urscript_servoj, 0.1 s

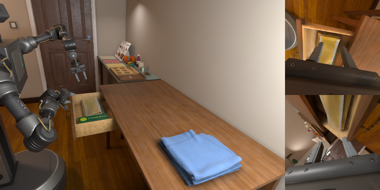R joints 31 39 -71 141 -6 -56 -12, 394 -32 821, 58 69 -44, -61 0 -79, 54. L joints 112 31 -114 122 -69 -6 87, 504 213 873, 26 -1 -97, 97 -3 26, 51. Torso joints 626. Base. Camera 368 -1202 1353, 41 81 -41, 90 -43 6
servoj([0.5426, 0.6854, -1.2444, 2.4568, -0.1028, -0.9723, -0.2107]) # right
rq_move(129) # right
servoj([1.9509, 0.5454, -1.9897, 2.1347, -1.2058, -0.1022, 1.5172]) # left
rq_move(137) # left
set_torso([0.626])
set_base([0.000, 0.000, 0.0000])

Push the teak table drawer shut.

servoj([0.2462, 0.5845, -1.0754, 2.4363, 0.0930, -0.8751, -0.7114]) # right
set_base([0.000, 0.000, -0.0001])
